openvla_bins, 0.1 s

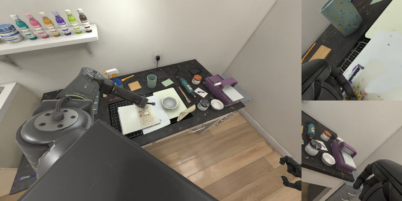R 494 262 382, 7 32 94, 24 -92 30, 22, tips 14 15 90, 14 63 92, 6 37 62, -8 34 55, -18 33 50. L -53 30 823, 0 58 81, 10 81 -58, 0, tips 15 -30 88, 16 -48 88, 6 -36 57, -8 -34 51, -18 -33 46. Base. Head 31 54. Camera 698, 0 -58 -81

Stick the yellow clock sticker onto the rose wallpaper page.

128 128 128 128 128 128 71 128 128 128 128 128 128 128 128 128 128 128 128 128 128 128 128 124 124 128 128 128 33 127 130 127 127 123 129 128 129 129 128 128 130 128 128 129 128 128 128 128 128
